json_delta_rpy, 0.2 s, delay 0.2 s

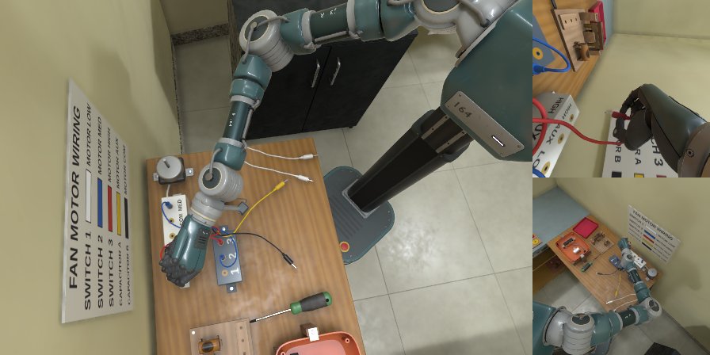R 685 -174 157, 81 -24 -53, 41 88 23, 1, tips 18 34 107, 19 56 108, 6 45 63, -10 43 56, -22 42 51. Base. Camera 578 -34 865, -25 -22 -94, -77 64 6

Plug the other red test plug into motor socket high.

{"arm": {"position": {"x": 0.5, "y": -2.3, "z": -17.8}, "rotation": {"roll": -2.2, "pitch": -0.7, "yaw": 1.2}}}
